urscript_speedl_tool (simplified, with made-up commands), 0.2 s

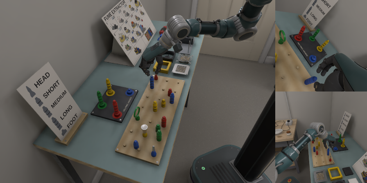R 28 558 700, 0 100 1, -100 0 -3, 22, tips 15 28 124, 24 65 125, 6 65 125, -10 40 66, -21 39 59. Base. Camera 1487, -5 69 72, 100 7 0

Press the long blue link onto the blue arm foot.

speedl(in_tool([0.000, -0.003, 0.052, 0.00, 0.00, 0.00]), a=5)
rq_move(195)
set_thumb([0.000, 0.000, 0.000])
set_index([0.000, 0.000, 0.000])
set_middle([0.000, 0.000, 0.000])
set_ring([0.000, 0.000, 0.000])
set_little([0.000, 0.000, 0.000])
set_base([0.000, 0.000, 0.00])
